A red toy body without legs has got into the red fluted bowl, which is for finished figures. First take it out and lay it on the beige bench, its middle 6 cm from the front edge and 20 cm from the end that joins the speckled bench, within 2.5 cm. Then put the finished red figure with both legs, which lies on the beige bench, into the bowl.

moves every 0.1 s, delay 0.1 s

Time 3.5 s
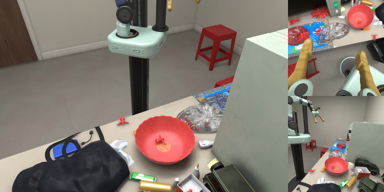C539 R539563471523580444404526497100e475524508

hold
R500500499500501500500
R502502497501504498500
R506504492503509495500
R509507486505516491500
R512510480507523488500
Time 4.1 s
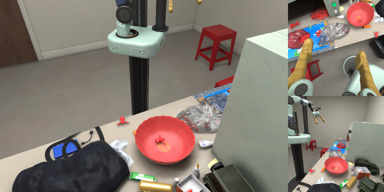C539 R541565468521581445406533512100e479524508

R514514473508529484500
R514518466509534481500
R512522458510539478500
R508525450510544476500
R503529444509548475500
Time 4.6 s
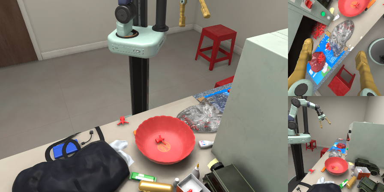C539 R548575448514584447451552570100e493527501

R497533440509550473500
R489537437508552472500
R481538436506552472500
R474539438505551473500
R469538443504549474500
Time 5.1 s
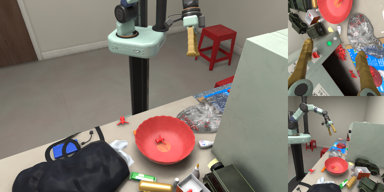C539 R542593418508586450544542579100e501535486

R465536449503546476500
R463533456501541479500
R465530465501536482500
R469524473500530485500
R475518480499522489500
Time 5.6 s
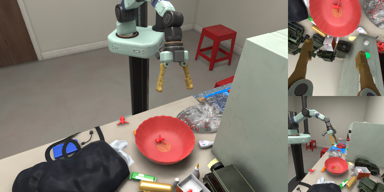C539 R521613393503586450598507518100e498549467

R484511488499514493500
R492505495500507496500
hold
R500500500
hold
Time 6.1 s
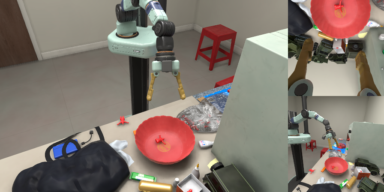C539 R517616390503586449600499504100e496551465

hold
R500502500
R500506500e500506500
R499512500e500513501
R500519500e500519501
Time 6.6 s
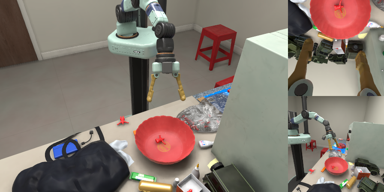C539 R517619390503586449600500505100e496554465

R500524500e501522500
R500525500e501522500
R500522500e500521500
R500520500e500520500
R499520500e500519500
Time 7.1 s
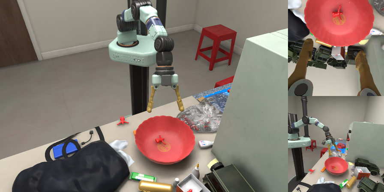C539 R517632389503586449600500505100e496566464

R499518500e500518501
R500518500e500519501
R500520500e501520501
R500520501e500520501
R500520501e500520501
